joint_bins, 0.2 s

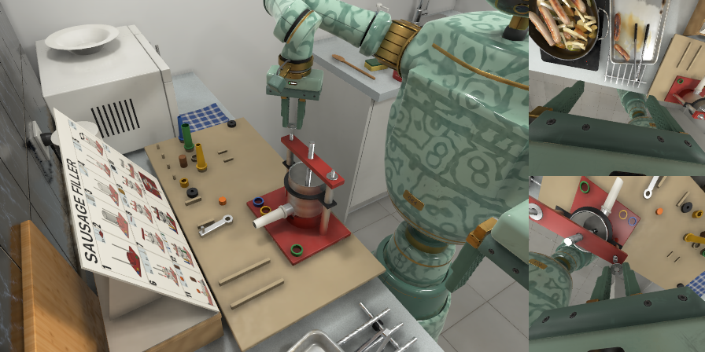R joints 120 52 -98 122 -107 112 -14, 369 -212 298, 0 0 -100, 72 -69 0, 21. L joints 137 46 -115 81 162 -128 77, 477 324 412, 0 0 -100, 0 -100 0, 110. Torso joints 417. Base. Camera 741 336 730, -35 -65 -67, -88 48 -1

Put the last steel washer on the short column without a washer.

128 128 128 128 127 128 128 1 128 128 128 128 128 128 128 255 128 128 128 128
